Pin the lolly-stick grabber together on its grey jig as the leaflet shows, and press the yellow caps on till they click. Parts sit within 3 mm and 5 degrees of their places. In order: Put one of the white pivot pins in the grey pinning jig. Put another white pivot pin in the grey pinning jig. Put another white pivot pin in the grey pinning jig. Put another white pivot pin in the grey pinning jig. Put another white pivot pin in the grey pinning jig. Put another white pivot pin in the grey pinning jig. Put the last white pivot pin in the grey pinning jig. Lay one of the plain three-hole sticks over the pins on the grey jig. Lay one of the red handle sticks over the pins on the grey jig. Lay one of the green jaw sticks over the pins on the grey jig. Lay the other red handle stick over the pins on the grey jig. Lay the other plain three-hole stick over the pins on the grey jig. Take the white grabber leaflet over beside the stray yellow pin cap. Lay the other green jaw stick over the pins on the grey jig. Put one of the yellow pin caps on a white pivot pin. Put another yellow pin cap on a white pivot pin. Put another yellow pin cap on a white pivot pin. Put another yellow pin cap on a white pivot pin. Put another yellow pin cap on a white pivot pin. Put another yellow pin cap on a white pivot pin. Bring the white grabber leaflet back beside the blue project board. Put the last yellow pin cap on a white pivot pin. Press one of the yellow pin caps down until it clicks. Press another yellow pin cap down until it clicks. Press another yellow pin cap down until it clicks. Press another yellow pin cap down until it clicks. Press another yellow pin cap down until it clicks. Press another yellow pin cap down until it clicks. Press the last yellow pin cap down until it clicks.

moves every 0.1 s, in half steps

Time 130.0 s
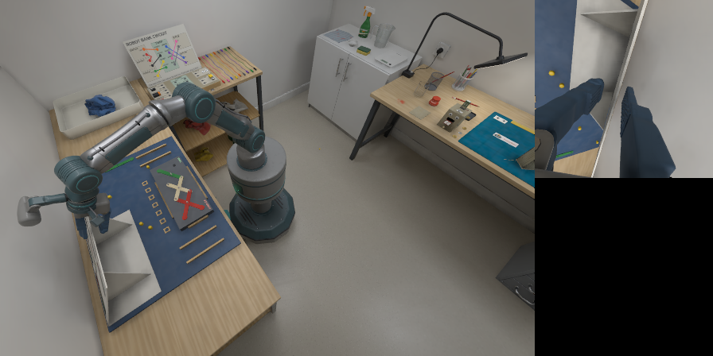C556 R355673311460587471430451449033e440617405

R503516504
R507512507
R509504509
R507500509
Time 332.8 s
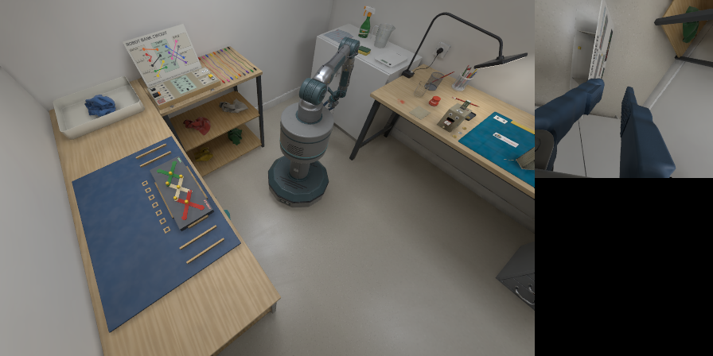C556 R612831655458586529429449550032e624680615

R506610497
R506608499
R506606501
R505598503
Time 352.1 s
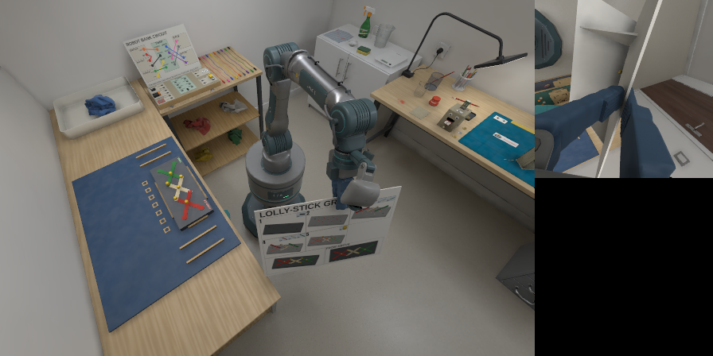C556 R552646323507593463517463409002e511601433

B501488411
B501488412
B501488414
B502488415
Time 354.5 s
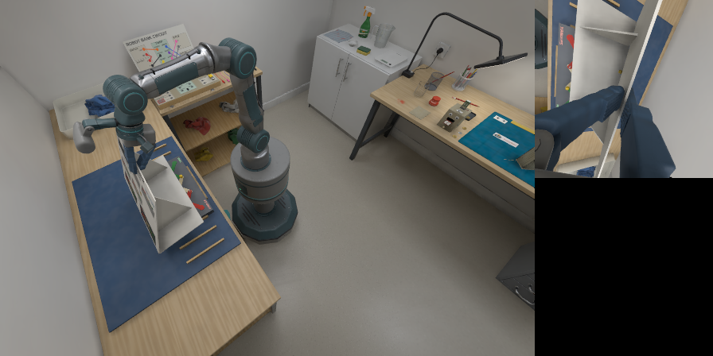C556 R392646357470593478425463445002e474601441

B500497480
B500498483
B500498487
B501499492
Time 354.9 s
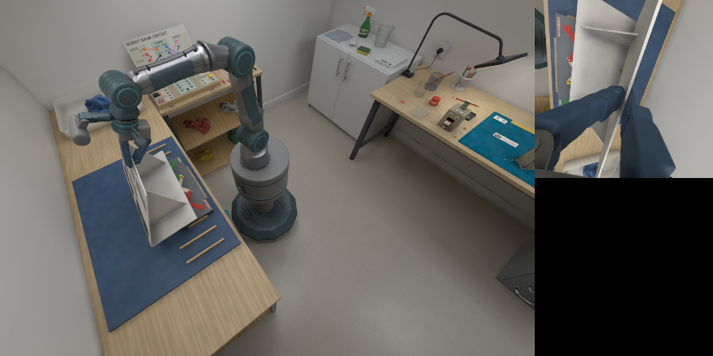C556 R387646362469593479423463449002e473601443

B500499496
hold
hold
hold
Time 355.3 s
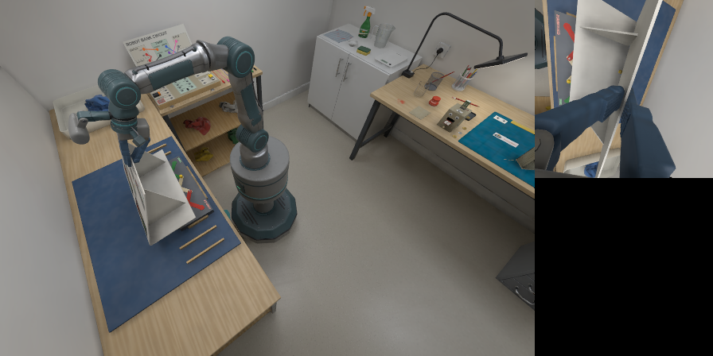C556 R386646363469593479422462449002e472601443

hold
R496496503
R488496502
R476498499
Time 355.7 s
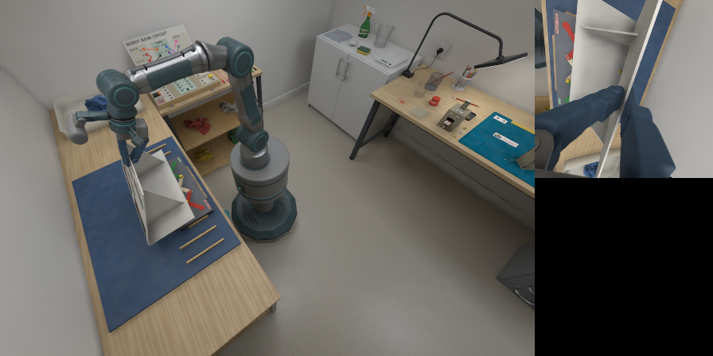C556 R384646363469593479422463449002e472601442

R464498499
R447498497500498502500
R435500497
R421500495500498502500
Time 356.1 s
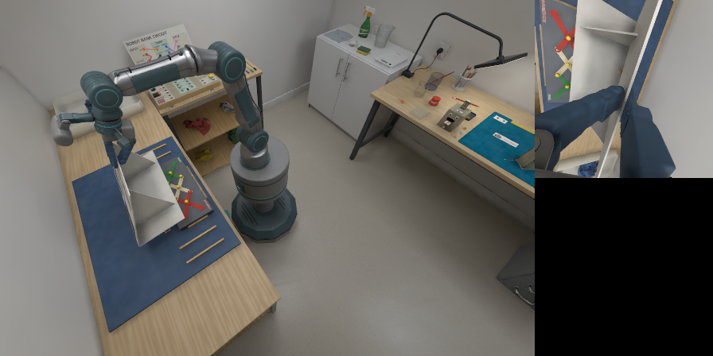C556 R373647362469593479423463448002e465602437

R413500496
R406500495500498502500
R406502495
R405502497500498502500
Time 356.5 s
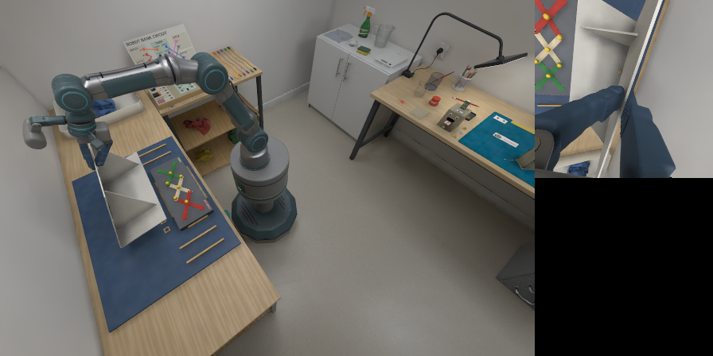C556 R353648361470593479424463447002e450607429

R407504497499498504500
R411508500
R416510504501498504500
R420512507500498502500
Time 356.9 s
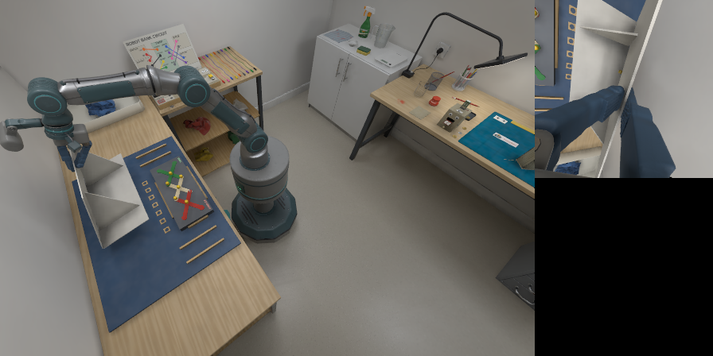C556 R335650361470593479425463445002e435615423

R424516509498500502500
R429520514
R434522517499500504500
R434526521499500504500
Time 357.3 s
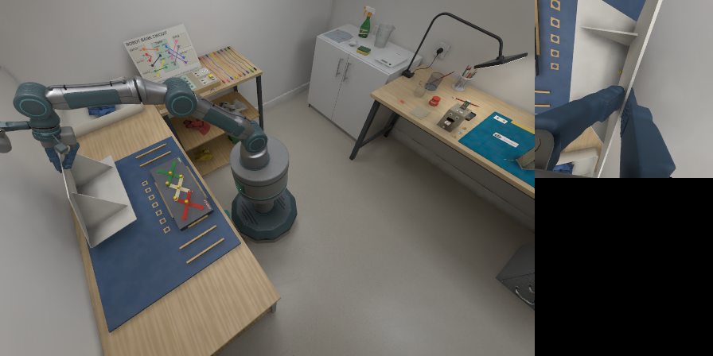C556 R320655364469592477425461446002e422623420

R436528521499500504500
R443526522
R450526519499500504500
R462526517
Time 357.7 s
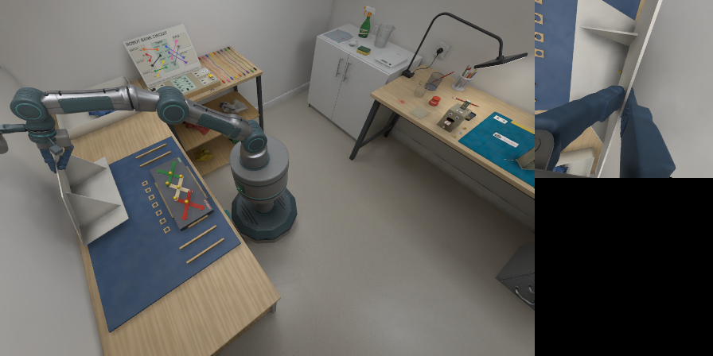C556 R308662368467591476426459446002e412631420

R476526517499502506500
R490526516497502506500
R504524514495500509500
R514522512495500507500
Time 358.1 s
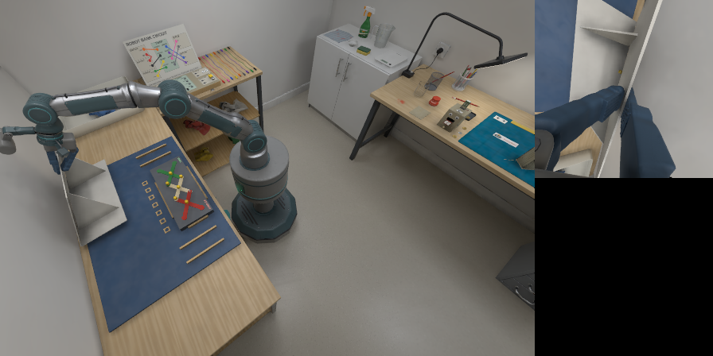C556 R305668371463589473428454448002e415628424

R518522512497500506500
R518524512497500506500
R518522512495500507500
R520512511495500507500
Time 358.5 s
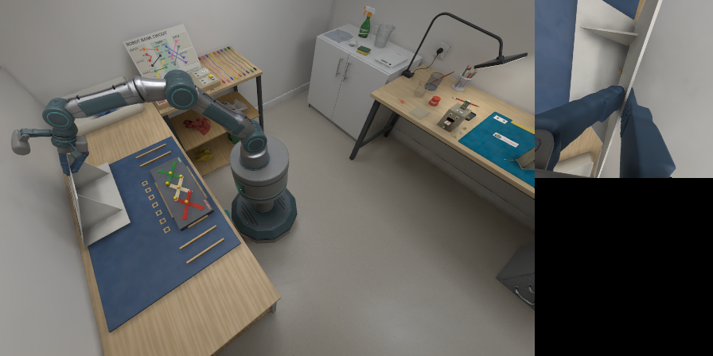C556 R308674373459586470430449450002e423621427

R518504512497500506500
R518498510497500506500
R516496510497500506500
R516496510497500506500
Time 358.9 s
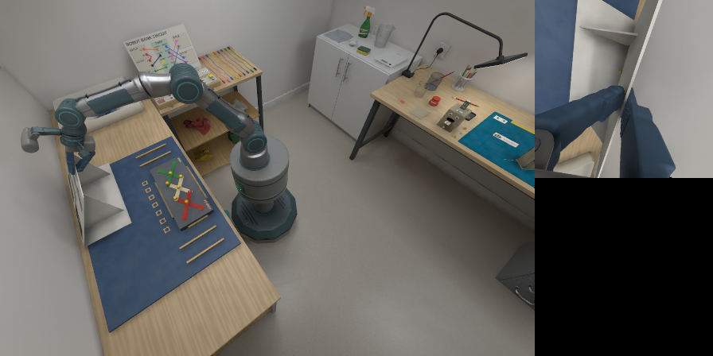C556 R311674375455583468433445451002e428616430

R513496508497500506500
R511496507497500505500
R509494507
R509494507499500504500
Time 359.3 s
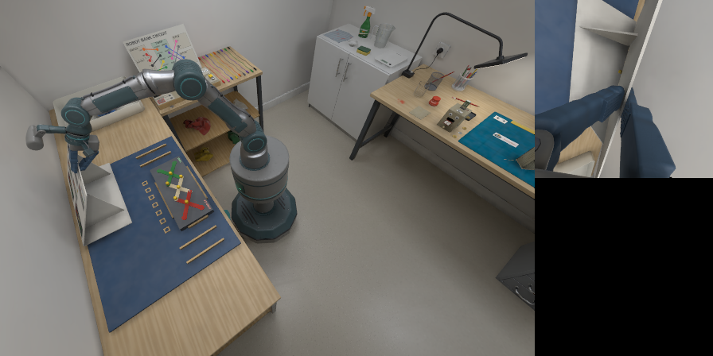C556 R313674376454582466434443452002e432614432

R511494505497500505500
R511494505
R508494503498500502500
hold
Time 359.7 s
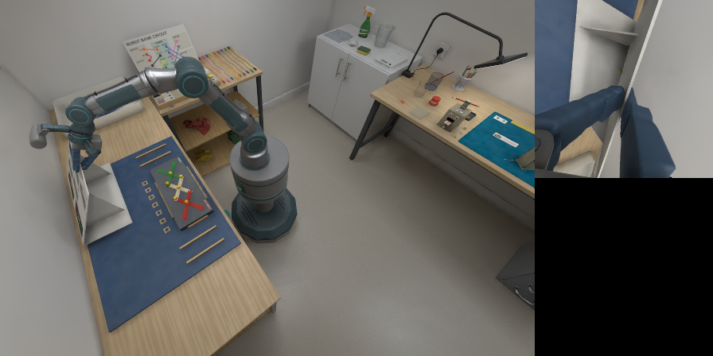C556 R314674377452581465435441453002e434613433

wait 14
R504494499
hold
hold
hold
R507494495
R512494488
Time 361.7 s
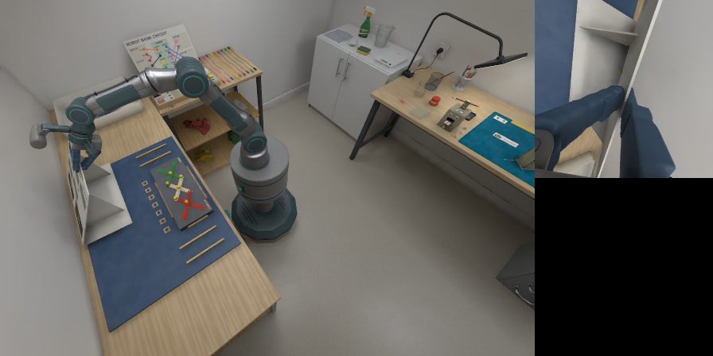C556 R314674377452581465435441453002e434613433

R518494481
R519496479499500504500
R518494481
R516494486
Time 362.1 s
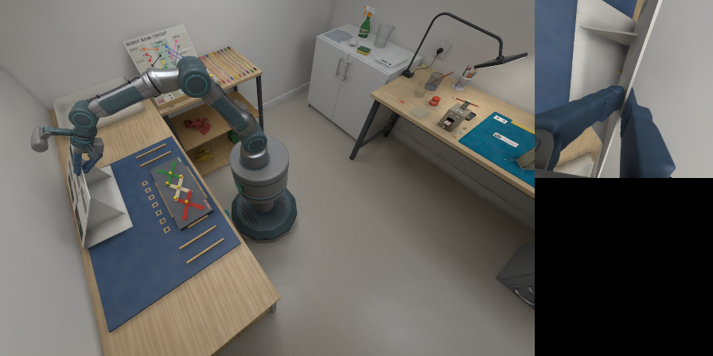C556 R317674373451580465435440453002e437612432

R513494490
R509498495
R508496499498500502500
R506496501
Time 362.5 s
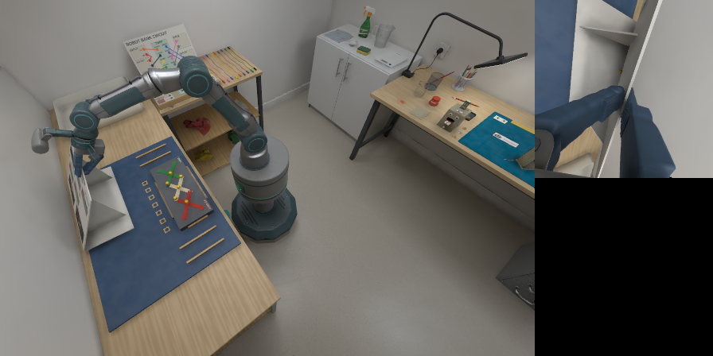C556 R319674371451580465435440453002e438611432

R506496503498500502500
R505496505499500504500
R505496505
R506496503
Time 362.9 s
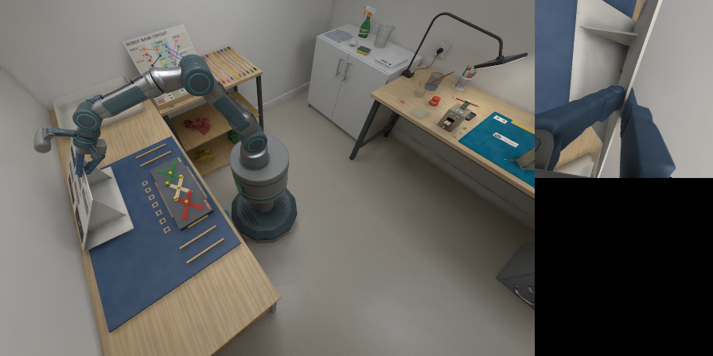C556 R320674372450579464436438454002e439610433

R506496501498500502500
R504496501
hold
hold
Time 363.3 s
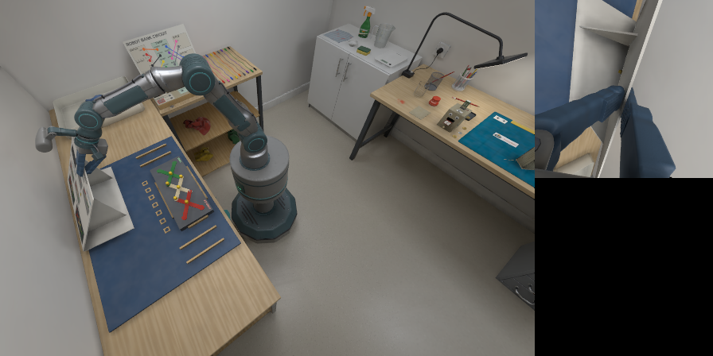C556 R320674372450578463436438454002e440610433

hold
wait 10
R504494501
R506494503499500504500
hold
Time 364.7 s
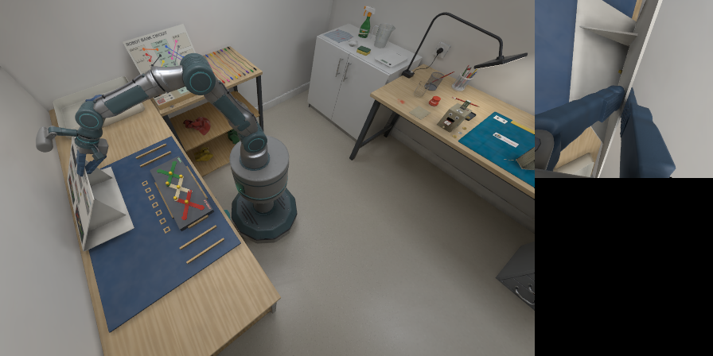C556 R321674372449578463437437455002e440610433

R507496505499500504500
R507496505
R509496505499500504500
R508494503499500504500
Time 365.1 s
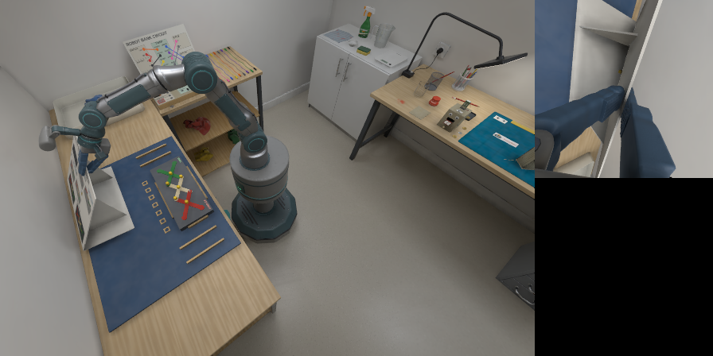C556 R322674373448577463438436455002e442609434

R506494503497500505500
R506494503
R507496505
R507496505499500504500
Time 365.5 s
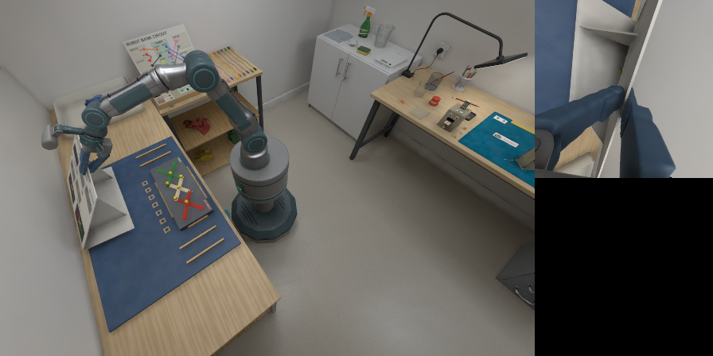C556 R322674374447576462438435456002e443608435

R506496503
hold
hold
hold
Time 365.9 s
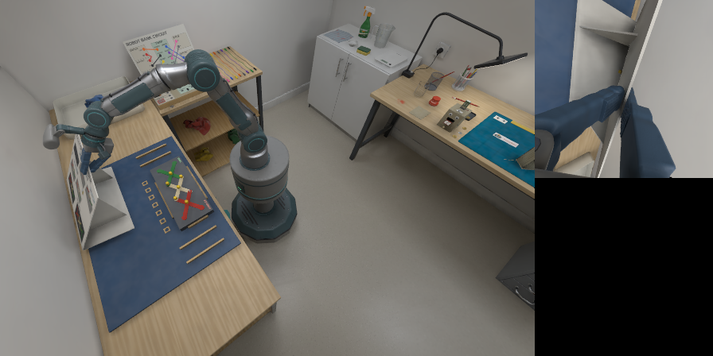C556 R323674374446575461439434456002e444608435

hold
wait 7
R511494507497500506500
R518492512493500511500
R525492517491500511500
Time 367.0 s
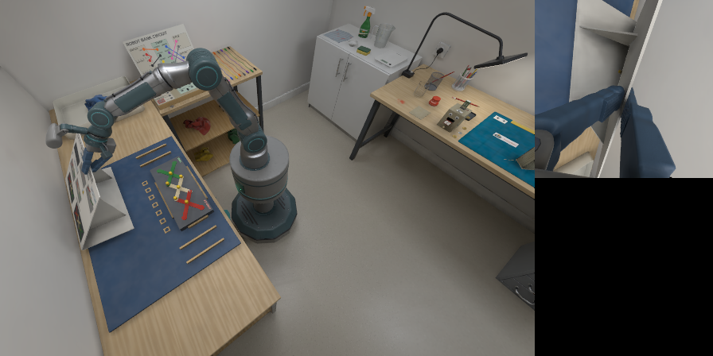C556 R324674375444572459442431458002e447607437

R520494513495500507500
R495498497503500495500
R471498478510500486500
R457500468514500482500
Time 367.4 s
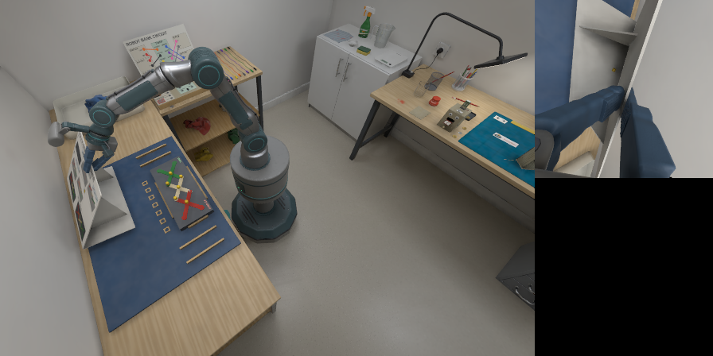C556 R325673375445573460441432457002e445608436

R459500469512500486500
R475496479507500493500
R488496490504500497500
hold
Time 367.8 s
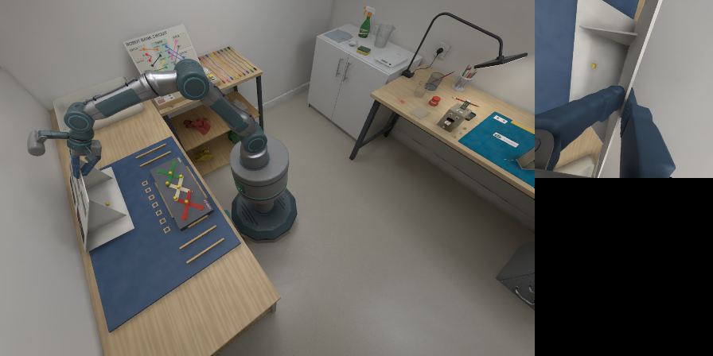C556 R317674370454582466433443452002e434613430

hold
hold
hold
hold
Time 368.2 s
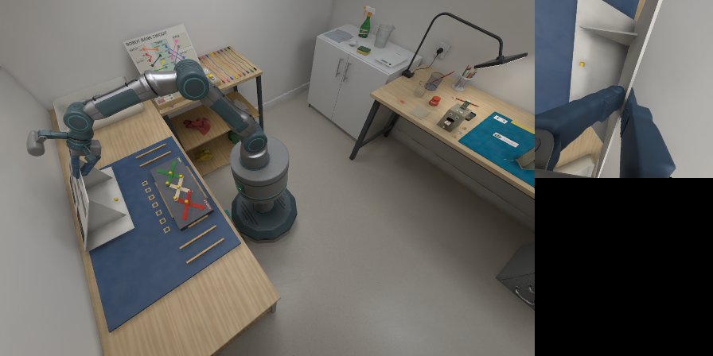C556 R317674370454582467433443452002e434613430

hold
hold
hold
hold
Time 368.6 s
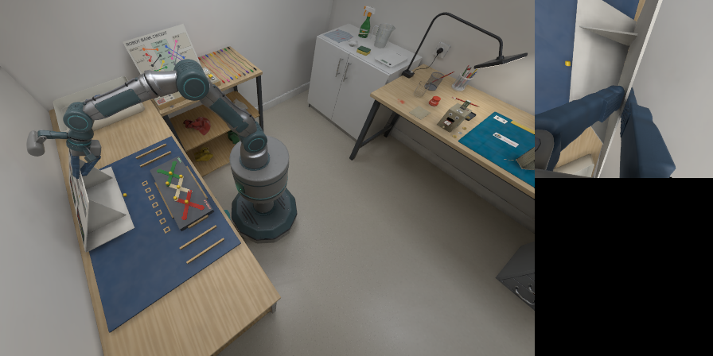C556 R317674370454582467433443452002e434613430

hold
hold
hold
hold
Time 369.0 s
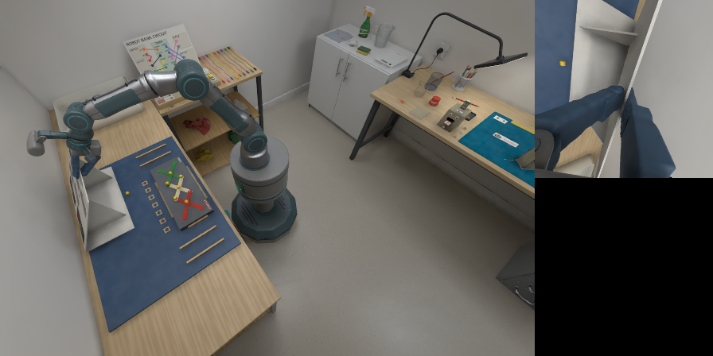C556 R317674370454582467433443452002e434613430

hold
hold
R499492496500500500500
R494486489502500498500
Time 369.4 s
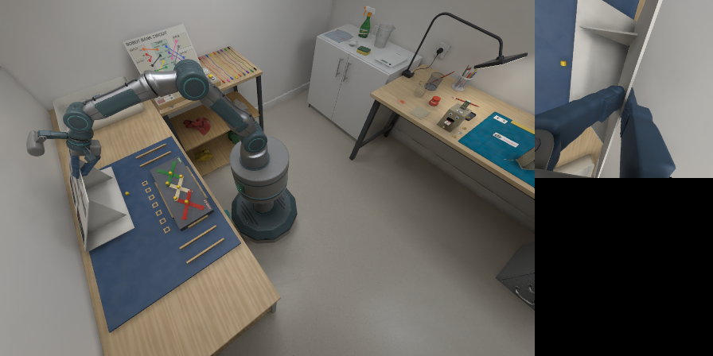C556 R317674370454582467433443452002e434613430

R491480477505500495500
R492478469507500493500
R504480459505500495500
R520484453502500498500
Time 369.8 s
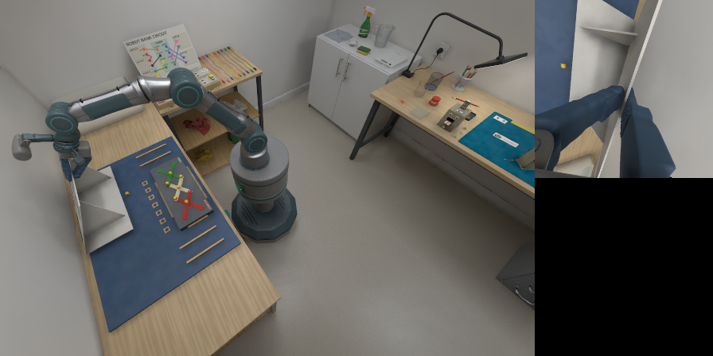C556 R316671364459587471430450450002e428618425

R540488440
R555492432
R566496422498498502500
R567496420
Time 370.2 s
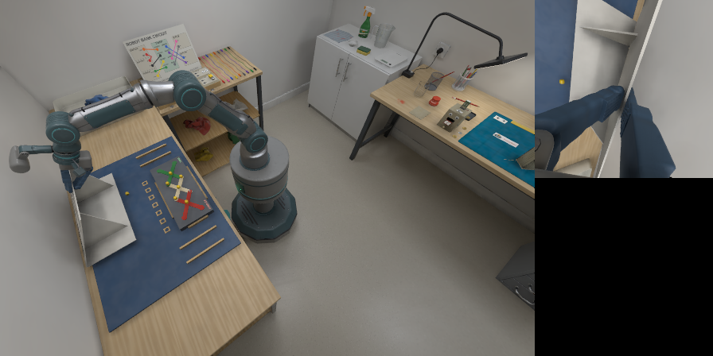C556 R323670352459587471430450450002e432617420

R567496420
R567496420500498500500
R569496420
R568496422
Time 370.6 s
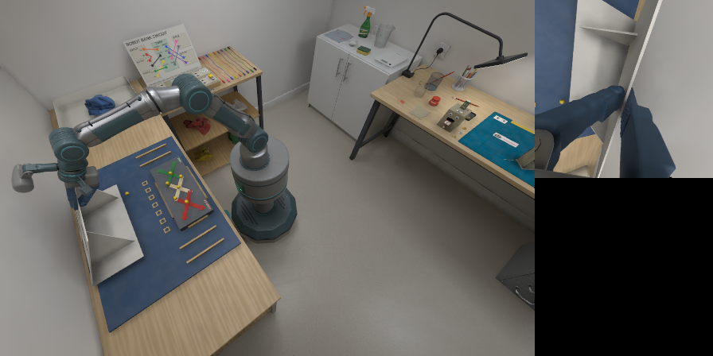C556 R339670333459587471430450449002e437617414

R562496427498498500500
R557496431
R552494438
R548496443
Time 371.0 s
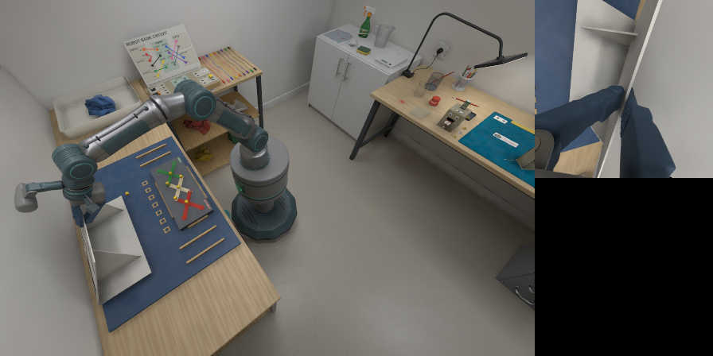C556 R350670318460587470430450449002e440618408

R544496451
R539498458
R531496465
R526500472
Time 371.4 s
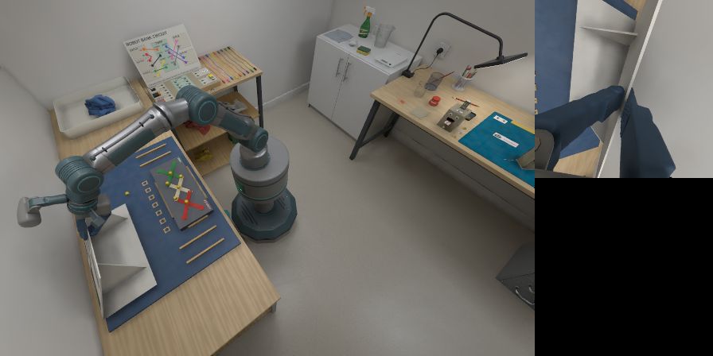C556 R358670309460587470430450449002e442619403

R521504477
R516508484
R511512490
R506516499
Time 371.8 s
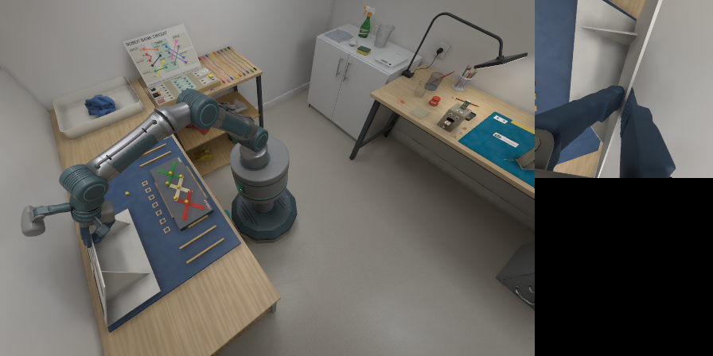C556 R361673304460587470430450449002e443620401

R501512504
R501506504
hold
hold
